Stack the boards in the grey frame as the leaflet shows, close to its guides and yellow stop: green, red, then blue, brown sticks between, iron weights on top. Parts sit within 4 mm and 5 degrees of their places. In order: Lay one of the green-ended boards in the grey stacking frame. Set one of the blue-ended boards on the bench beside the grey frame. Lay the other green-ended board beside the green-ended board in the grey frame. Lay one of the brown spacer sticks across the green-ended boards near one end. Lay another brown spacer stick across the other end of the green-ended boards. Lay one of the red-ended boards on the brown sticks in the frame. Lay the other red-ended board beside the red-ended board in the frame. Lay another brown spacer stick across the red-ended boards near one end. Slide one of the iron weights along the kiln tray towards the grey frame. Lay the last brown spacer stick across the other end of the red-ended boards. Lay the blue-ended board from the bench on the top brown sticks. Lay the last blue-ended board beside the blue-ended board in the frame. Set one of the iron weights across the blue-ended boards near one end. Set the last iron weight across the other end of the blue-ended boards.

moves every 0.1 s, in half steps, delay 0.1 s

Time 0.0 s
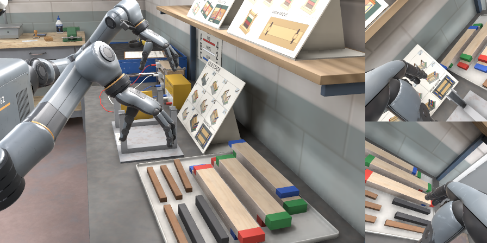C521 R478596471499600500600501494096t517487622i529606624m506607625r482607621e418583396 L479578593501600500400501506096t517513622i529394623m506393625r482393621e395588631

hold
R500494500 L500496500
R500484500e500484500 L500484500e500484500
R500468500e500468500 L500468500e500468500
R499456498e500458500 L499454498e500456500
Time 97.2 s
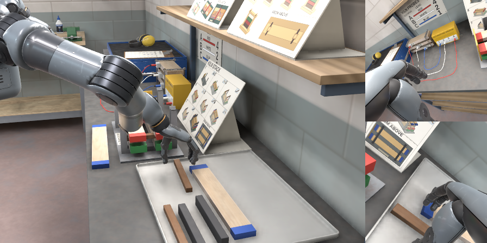C521 R497644538500600499598500521070t517504623i527590625m506590625r484590621e465555453 L355572660500600501432501426096t517513622i529394623m506393625r482393621e270568601

hold
Re495510497
Re486528488
Re476544483
Re470554481
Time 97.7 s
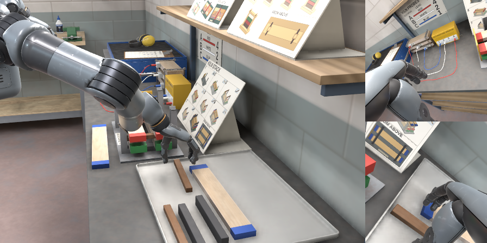C521 R497644538500600498598500521070t517504623i527590625m506590625r484590621e462560451 L355572660500600501432501426096t517513622i529394623m506393625r482393621e270568601

R502500499e466556483
Re465558487
Re460560491
Re455562494
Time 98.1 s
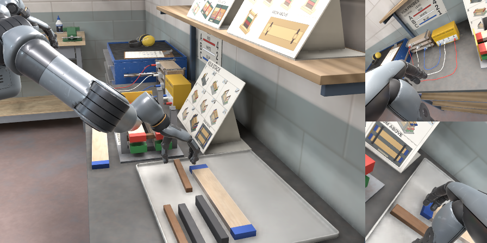C521 R498644538500600499598501521070t517504623i527590625m506590625r484590621e454573448 L355572660500600501432501426096t517513622i529394623m506393625r482393621e270568601

R500500500e449564499
Re452558504
R500500497
hold
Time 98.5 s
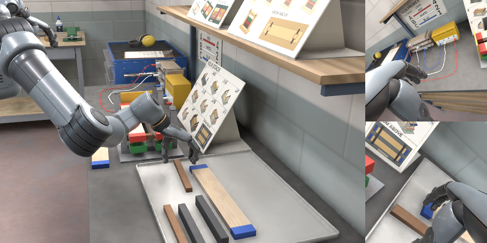C521 R497644538499600499598501521070t517504623i527590625m506590625r484590621e446584448 L355572660500600501432501426096t517513622i529394623m506393625r482393621e270568601

hold
hold
hold
R498500501500502500500t500506500i499495500m500496500r500496500
R498502501t500511500i499489500m500490500r501490500
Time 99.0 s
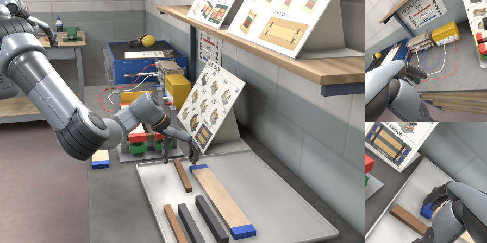C521 R498644538500600498598500521070t517504623i527589625m506590625r484590621e446584448 L355572660500600501432501426096t517513622i529394623m506393625r482393621e270568601

R498504501t500513500i499487500m500488500r501488500
R500506500t500512500i499488500m500488500r501488500
Rt500510500i499488500m500488500r501488500
R500504500502500499500t500509500i500495500m500493500r500495500
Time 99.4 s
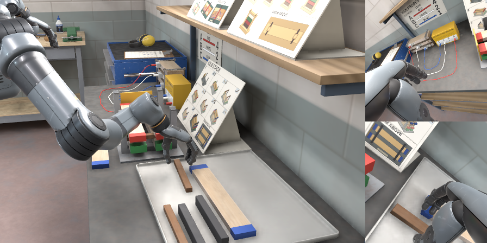C521 R498645538500600498598500520042t517517623i526575625m506577625r485576621e445584448 L355572660500600501432501426096t517513622i529394623m506393625r482393621e270568601

R498504501t500502500i500495500m500495500r500495500
R498504501t500502500m500497500r500497500
R501504502t500499500i500499500m500499500
R501504502t501508499i500496499m500497499
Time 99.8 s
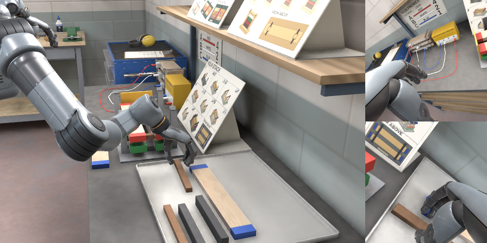C521 R497646538500600499598500520031t517522623i526569625m506570625r485570621e445585448 L355572660500600501432501426096t517513622i529394623m506393625r482393621e270568601

R498504501t500501500i500499500m500499500
R498504501t501505500i500497500m500498500
R499510498t501511497i499493498m500496499
R500516500t500499500i500501500m500501500
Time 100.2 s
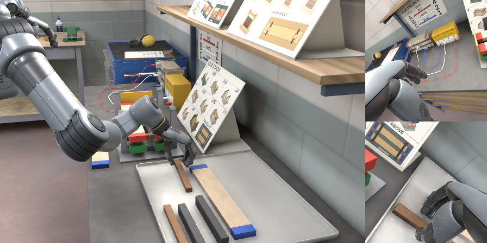C521 R497647539500600499598500520025t517526623i525567624m506568624r485569621e445585449 L355572660500600501432501426096t517513622i529394623m506393625r482393621e270568601

R500518500m500501501
R500514500t499493502m500502501
R496508498
R490506497
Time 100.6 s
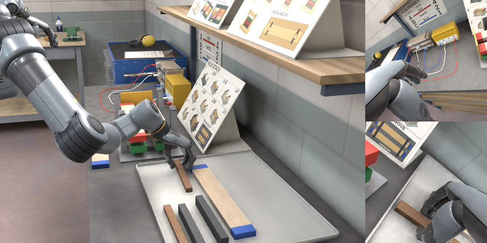C521 R497650539500600499598500520026t517526623i525568624m506568625r485569621e444586449 L355572660500600501432501426096t517513622i529394623m506393625r482393621e270568601

R489506499
R490508497
hold
hold
